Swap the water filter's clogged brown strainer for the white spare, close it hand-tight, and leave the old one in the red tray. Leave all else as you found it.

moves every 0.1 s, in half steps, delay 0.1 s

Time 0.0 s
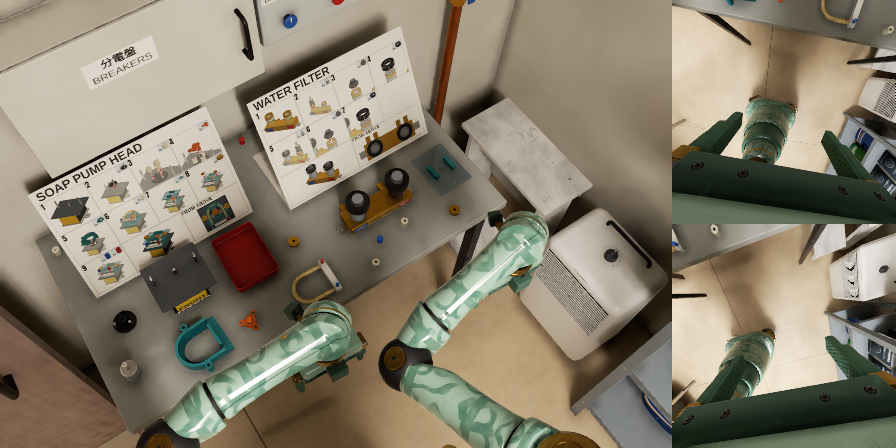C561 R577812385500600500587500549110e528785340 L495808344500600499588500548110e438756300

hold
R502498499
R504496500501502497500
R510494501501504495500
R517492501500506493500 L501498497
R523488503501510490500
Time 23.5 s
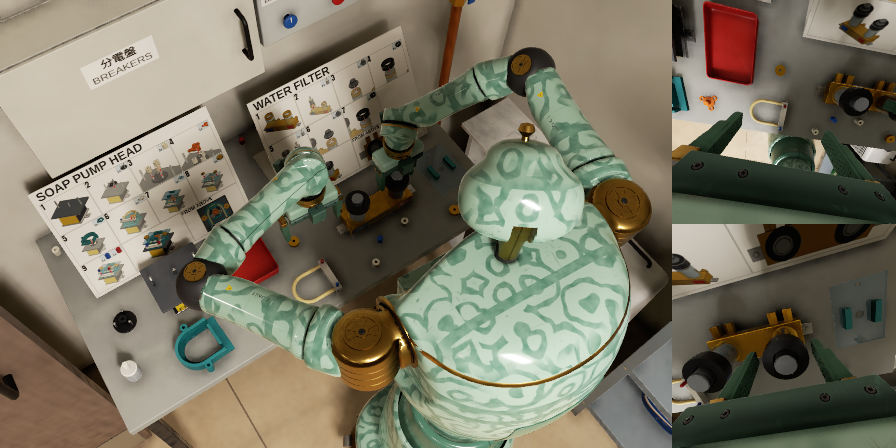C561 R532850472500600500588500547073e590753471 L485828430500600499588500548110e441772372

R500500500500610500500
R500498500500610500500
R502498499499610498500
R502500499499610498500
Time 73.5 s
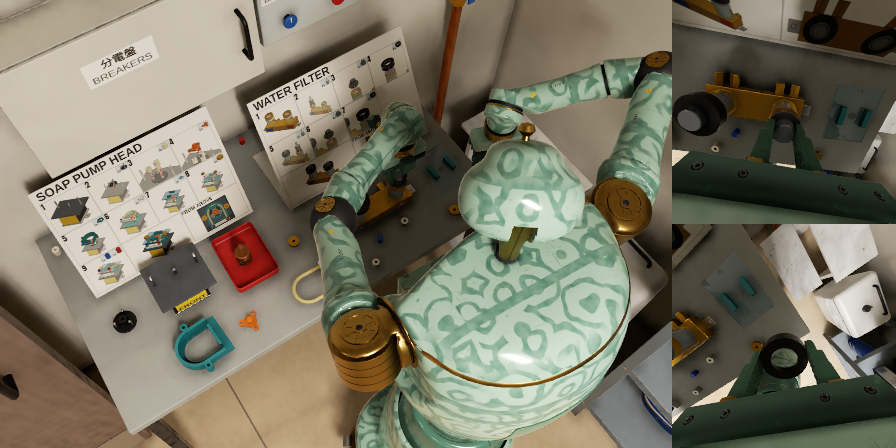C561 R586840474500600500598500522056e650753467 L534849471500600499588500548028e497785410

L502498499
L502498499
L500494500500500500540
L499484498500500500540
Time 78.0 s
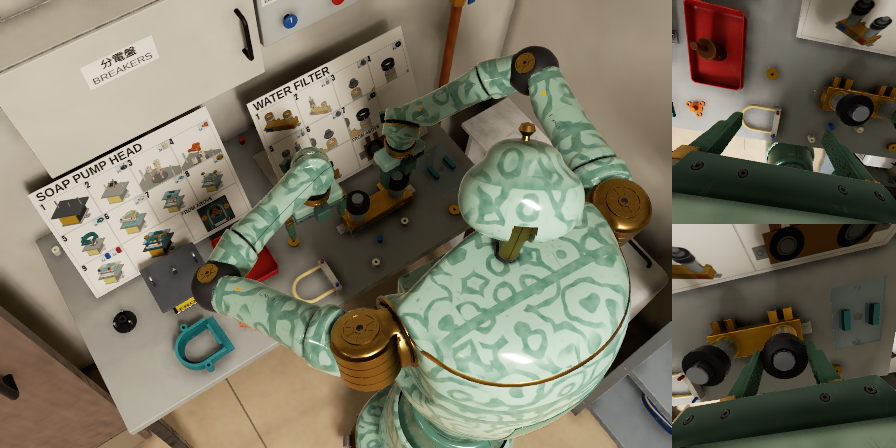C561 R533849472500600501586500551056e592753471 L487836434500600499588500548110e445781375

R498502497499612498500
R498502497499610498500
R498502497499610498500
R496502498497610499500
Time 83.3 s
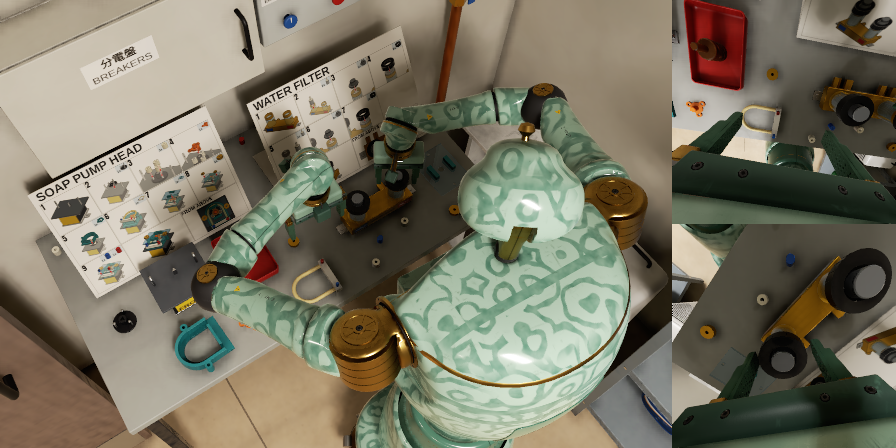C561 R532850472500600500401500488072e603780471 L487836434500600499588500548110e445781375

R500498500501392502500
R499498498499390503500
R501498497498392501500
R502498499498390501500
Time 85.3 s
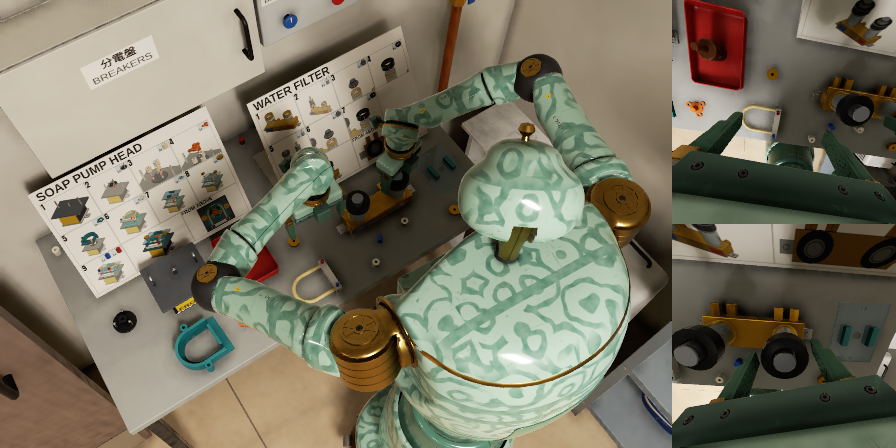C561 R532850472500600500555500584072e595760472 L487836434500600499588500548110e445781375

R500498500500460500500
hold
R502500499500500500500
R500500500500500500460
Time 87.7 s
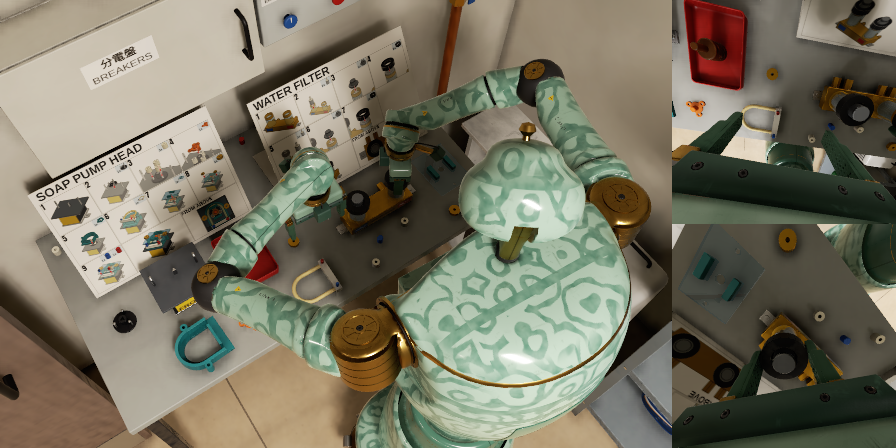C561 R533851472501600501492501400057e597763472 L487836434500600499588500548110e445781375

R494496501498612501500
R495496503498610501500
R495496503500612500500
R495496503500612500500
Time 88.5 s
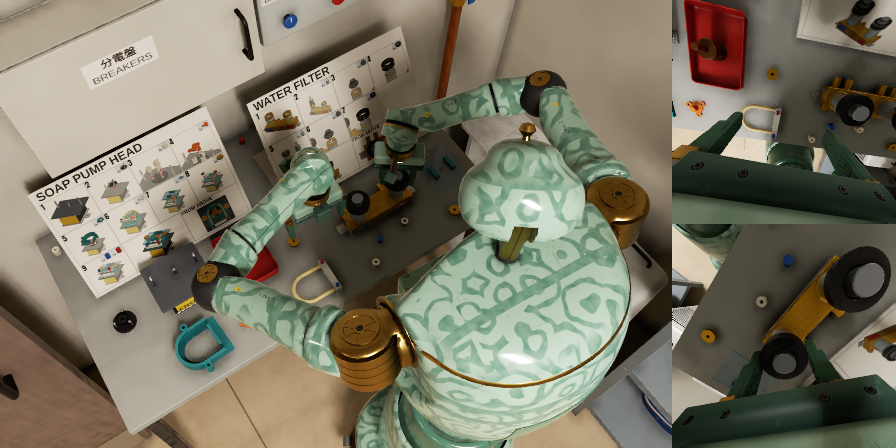C561 R532851471500600500401500513057e601771472 L487836434500600499588500548110e445781375

R498496504501612497500
R499496503501612497500
R499496503500612496500
R499496503498612497500
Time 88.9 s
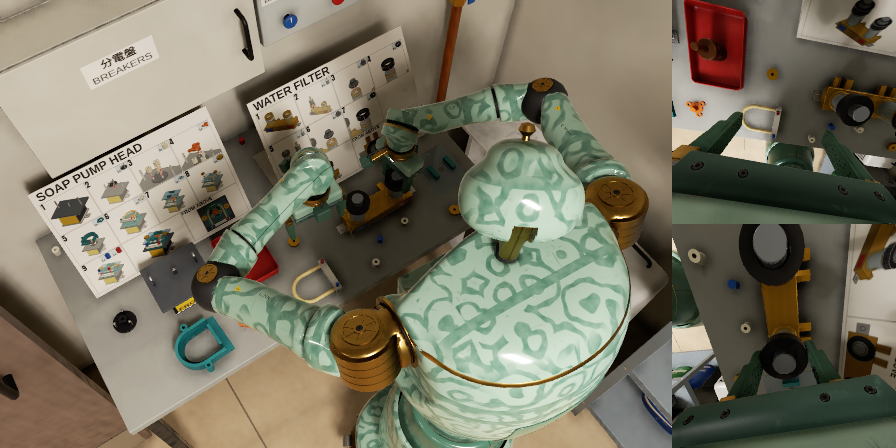C561 R532851472499600501442499581057e602776471 L487836434500600499588500548110e445781375

R499496503498610497500
R501496502498604497500
R501496502499590498500
R500496500499574498500
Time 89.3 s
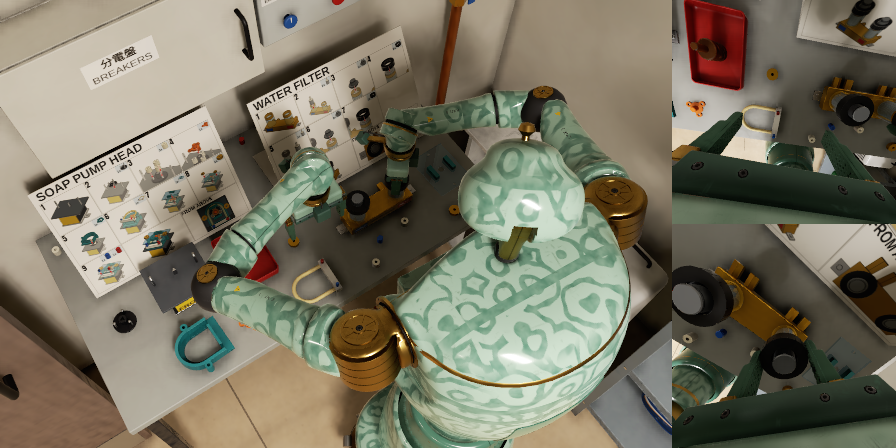C561 R532851472500600501515499599057e603781470 L487836434500600499588500548110e445781375

R500496500499562498500
R502496499498538501500
R502496499498516501500
hold
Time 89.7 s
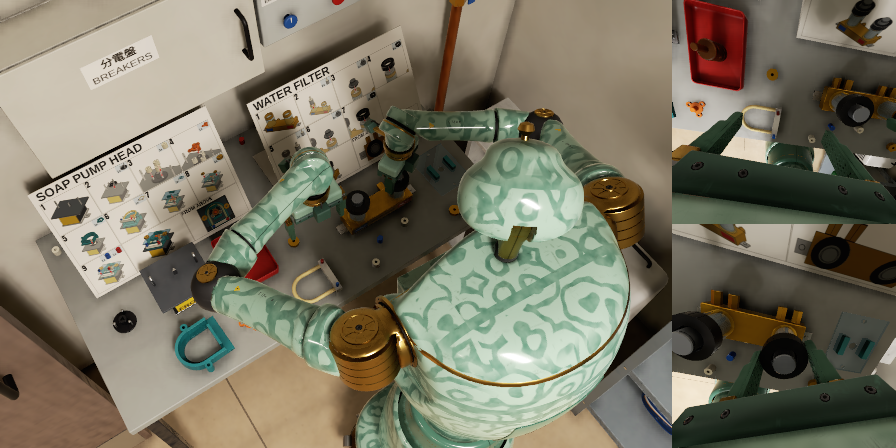C561 R532851472500600501550499587057e604794465 L487836434500600499588500548110e445781375

hold
R502498499498500501515
hold
hold
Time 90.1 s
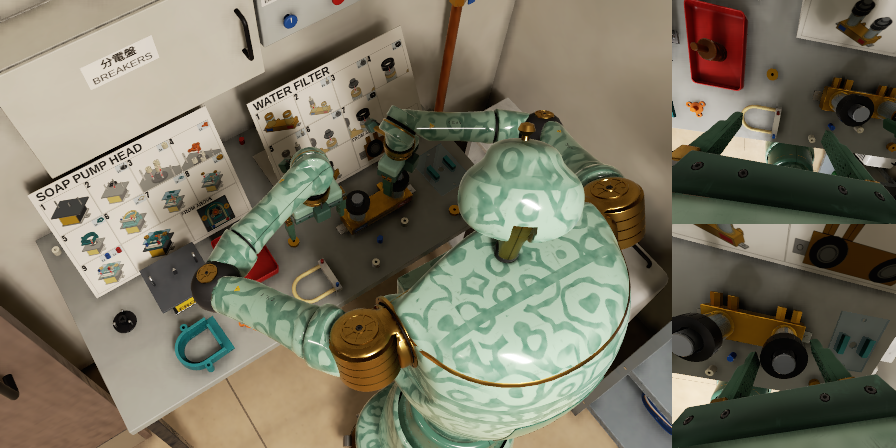C561 R532850472500600501550499586072e604794465 L487836434500600499588500548110e445781375

hold
R499498498500490500500
R499498498500450500500
R500498500499410503500
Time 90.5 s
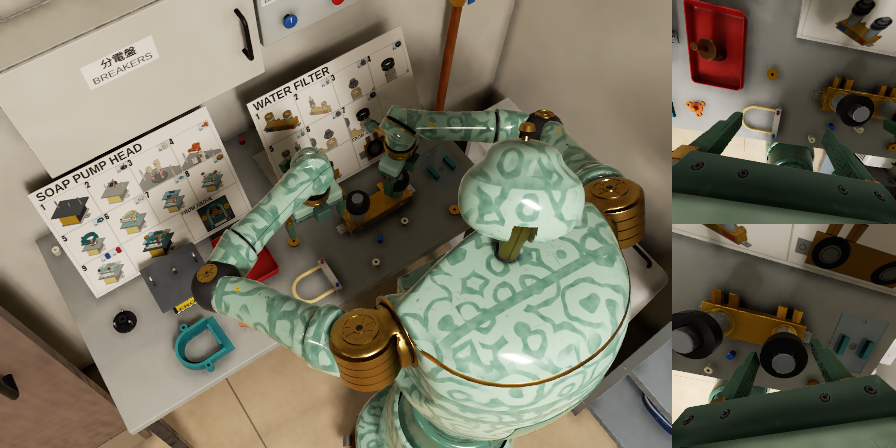C561 R532850472500600500544500590072e604794465 L487836434500600499588500548110e445781375

R503500501499394503500
R502498499499390503500
R499498498501390502500
R500498500501392502500
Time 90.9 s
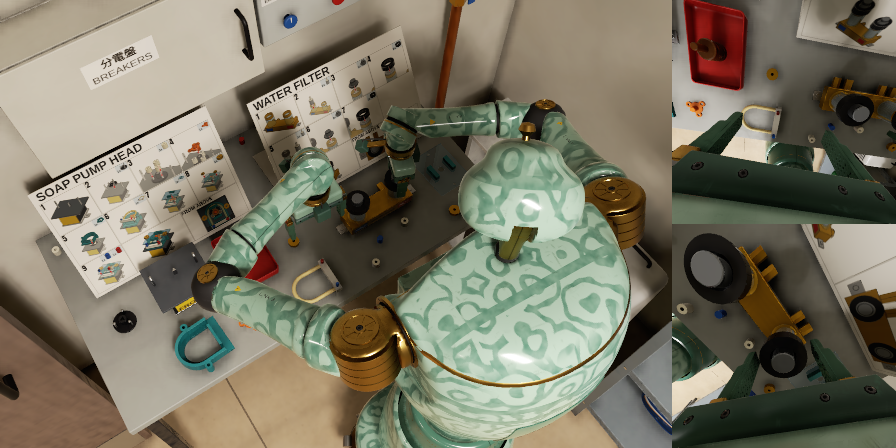C561 R532850472499600500468500595072e605789467 L487836434500600499588500548110e445781375

R500498500498390501500
R502498499498390501500
R502500499499390503500
R502500499499392503500
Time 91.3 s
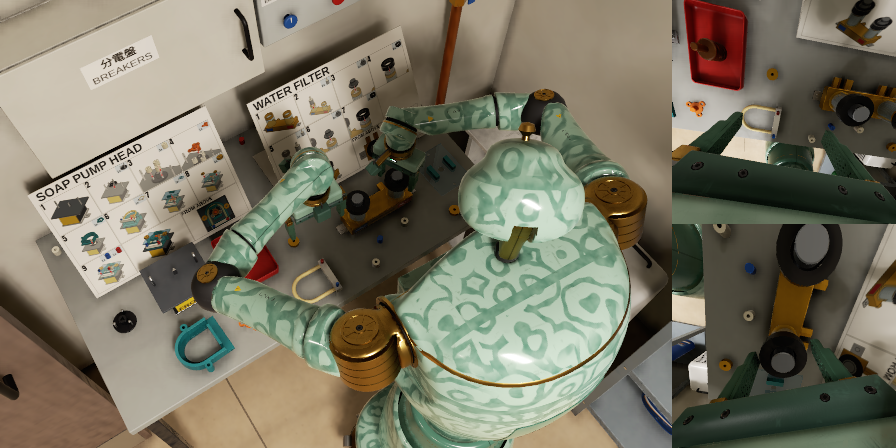C561 R532851472500600500409500542072e604783470 L487836434500600499588500548110e445781375

R500498500501390502500
R500498500501390502500
R500498500498390501500
R500498500498392501500
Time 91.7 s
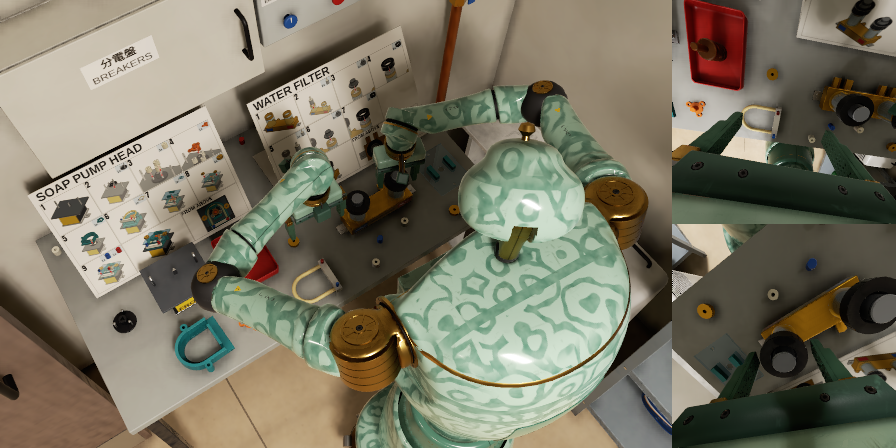C561 R532851472500600500407500463072e603778471 L487836434500600499588500548110e445781375

R500498500499390503500
R501500497499390503500
R501500497501390502500
R500498500501392502500
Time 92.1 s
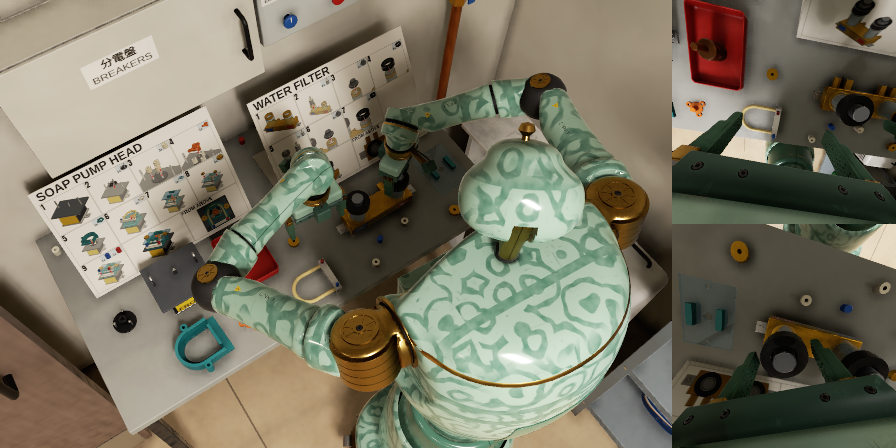C561 R533851472500600500463500407072e601773472 L487836434500600499588500548110e445781375

R502498499498392501500
R500498500498392501500
R500500500499390503500
R500498500501390502500
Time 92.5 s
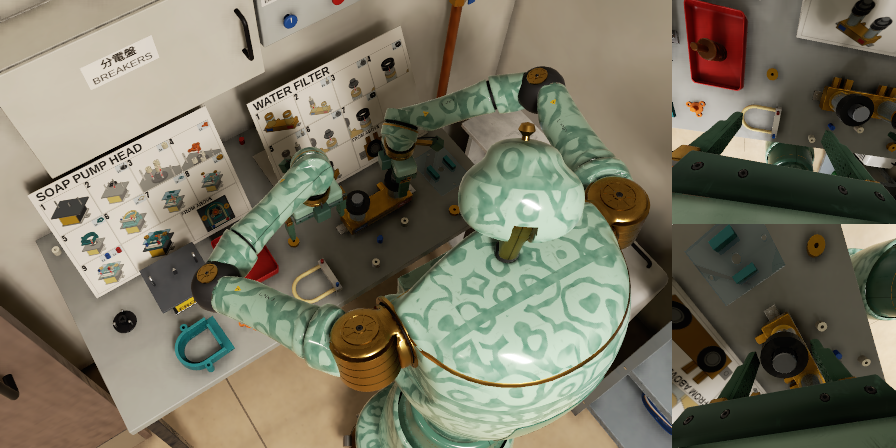C561 R532851472500600500542500409072e599769472 L487836434500600499588500548110e445781375

R502498499501390502500
R502498499498390501500
R502500499498390501500
R500500500501390502500
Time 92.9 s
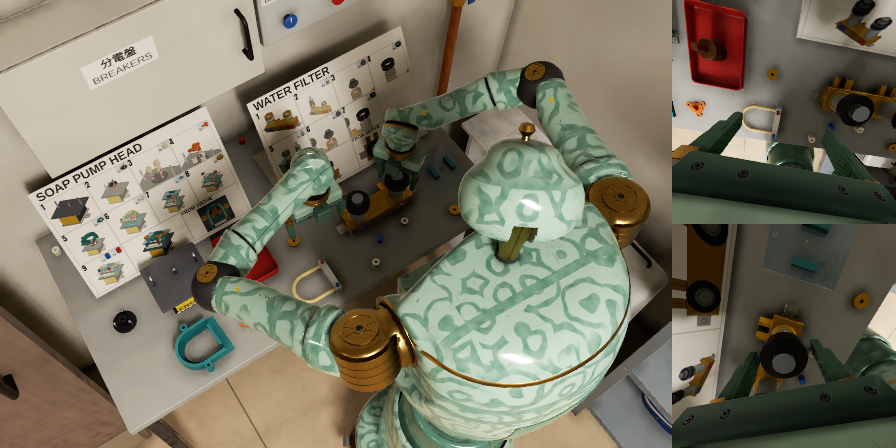C561 R533851472500600500595500468072e598765473 L487836434500600499588500548110e445781375

R500500500501390502500
R500498500500392500500
R502498499500392500500
R501498497500394500500
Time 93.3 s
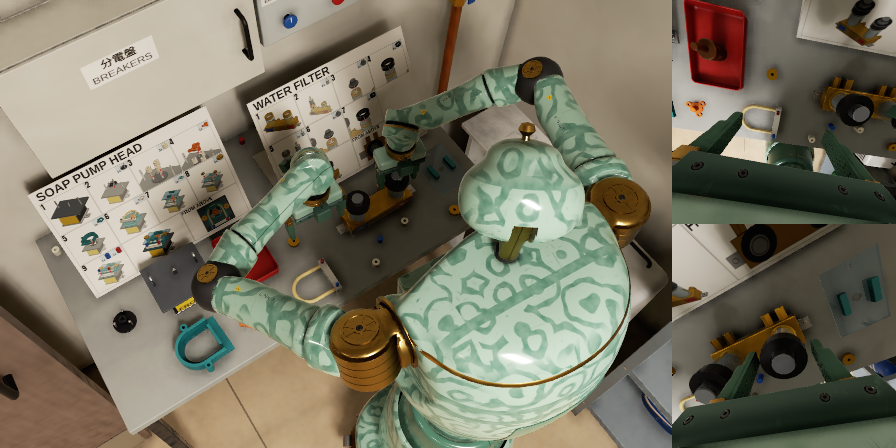C561 R533851472500600500588500547072e596762472 L487836434500600499588500548110e445781375

R499500498500404500500
R500500500500410500500
R500500500500432500500e485468495
R500498500501468502500
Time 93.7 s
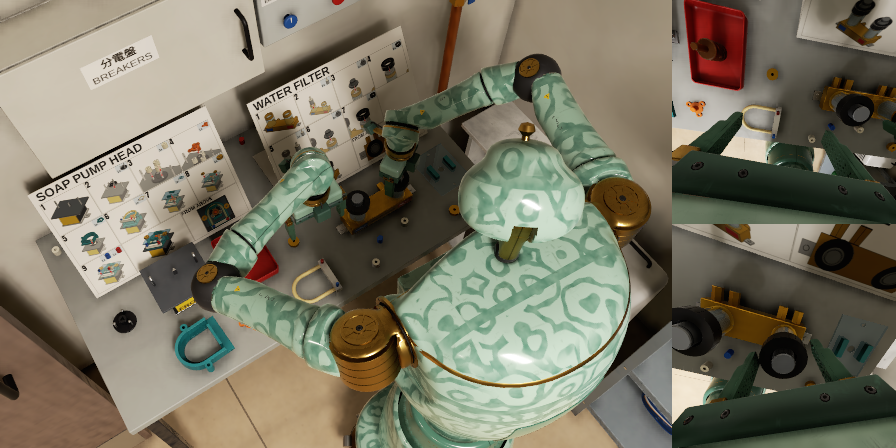C561 R533851472500600500538500592072e595759472 L487836434500600499588500548110e445781375

hold
hold
R502498499500502500460
R500498500500502500460
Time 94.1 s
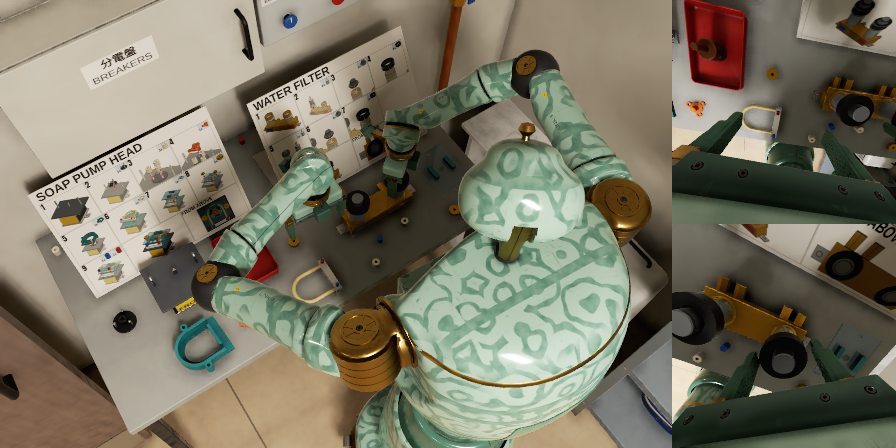C561 R533851472500600501531499595072e593756472 L487836434500600499588500548110e445781375

R500500500500500500460
R501500502500500500490
R500500500499524498490
R500500500499566498490
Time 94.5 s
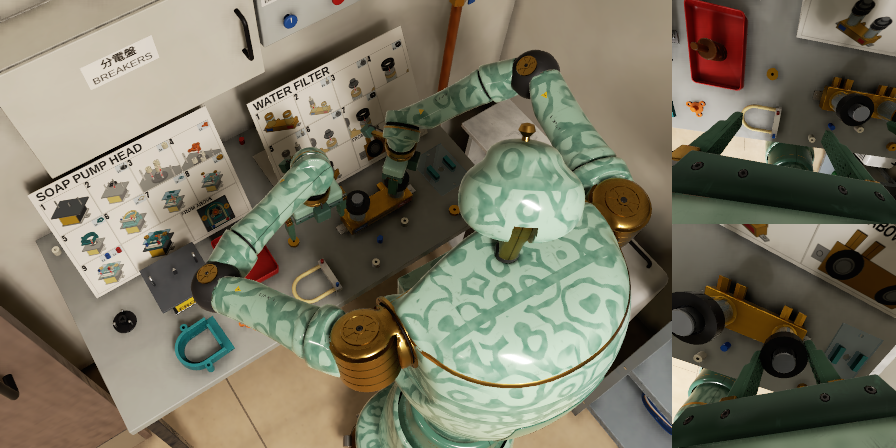C561 R533851472500600500533500595056e593756472 L487836434500600499588500548110e445781375

R501500502500598500500
R501500502499610498500
R501500502499610498500
R501500502499610498500
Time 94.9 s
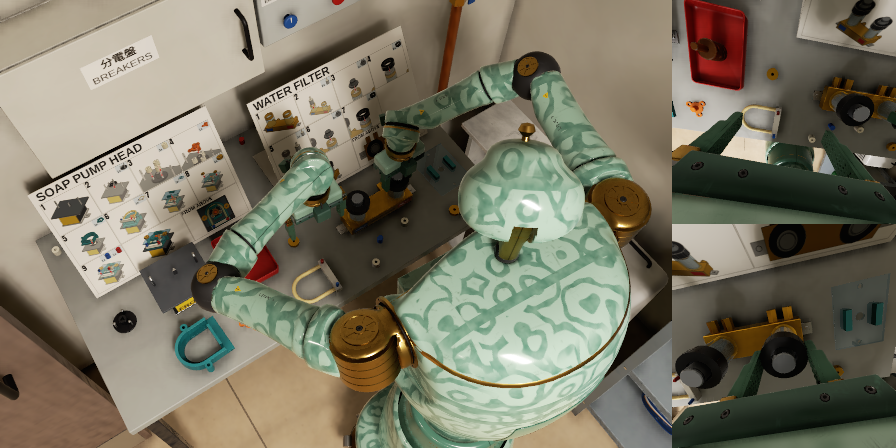C561 R533851472500600500586500551056e594757472 L487836434500600499588500548110e445781375

R501498502499608498500
R501498502499608498500
R501498502499608498500
R501498502499610498500
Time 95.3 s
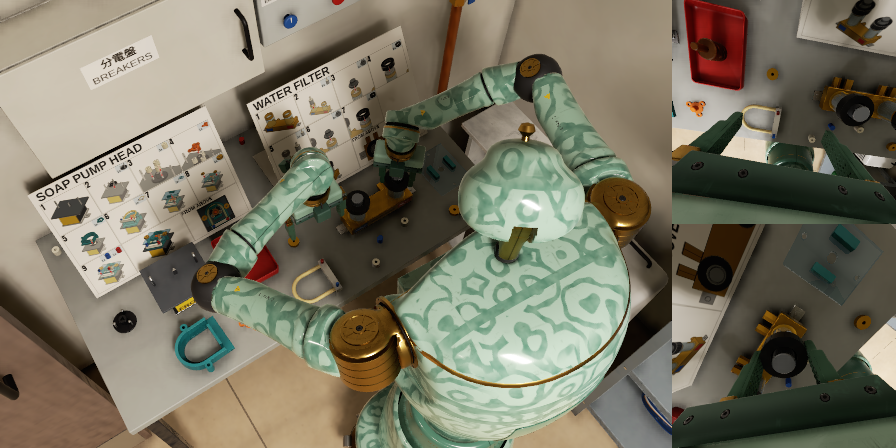C561 R533851472500600501597501474056e595760472 L487836434500600499588500548110e445781375

R501498502499608498500
R501498502498608497500
R501498502498610497500
R501498502496610498500
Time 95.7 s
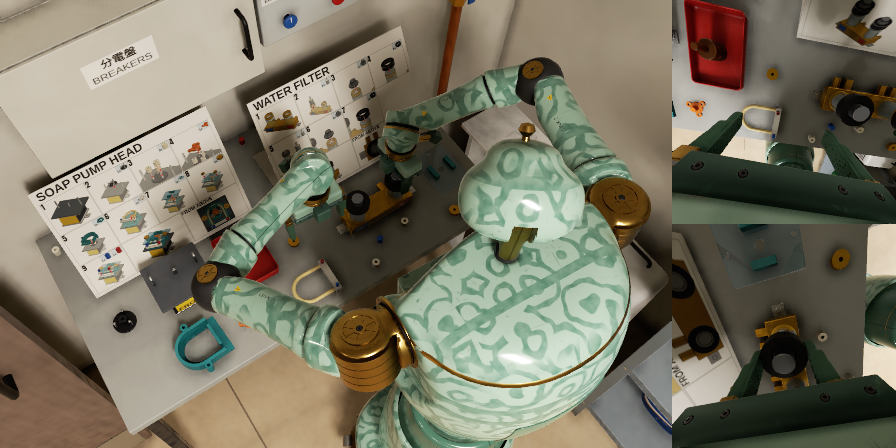C561 R533851472499600501549501413056e597762472 L487836434500600499588500548110e445781375

R501498502496608498500
R501498502496608498500
R501498502496610498500
R501498502496612498500
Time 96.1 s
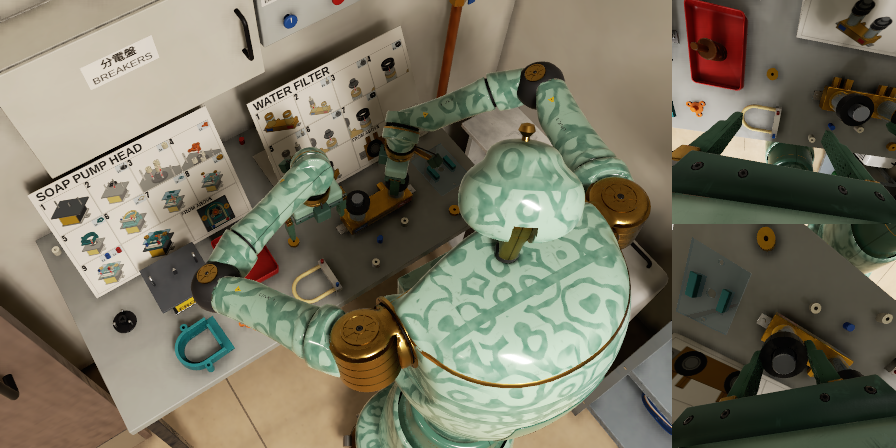C561 R533851472500600501471501404056e598765472 L487836434500600499588500548110e445781375

R501498502497610499500
R501498502497608499500
R501498502497608499500
R501498502497610499500
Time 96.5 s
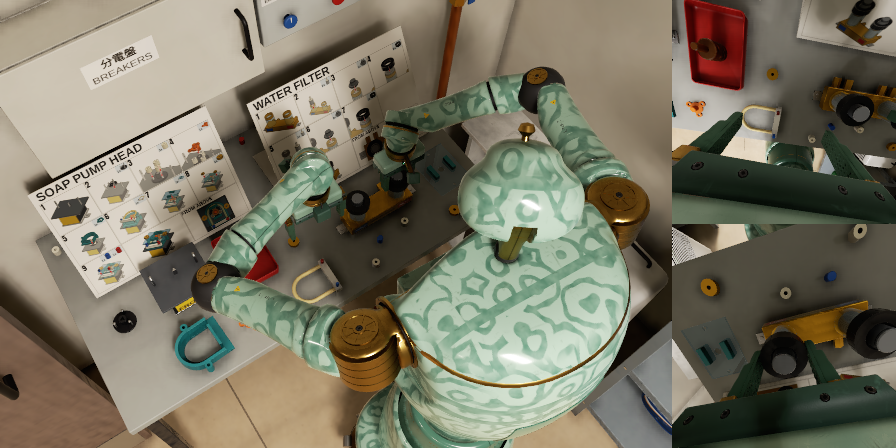C561 R533851472500600501411501454056e599769472 L487836434500600499588500548110e445781375

R501498502497610499500
R501498502497608499500
R501498502499608498500
R501498502499610498500e503514498
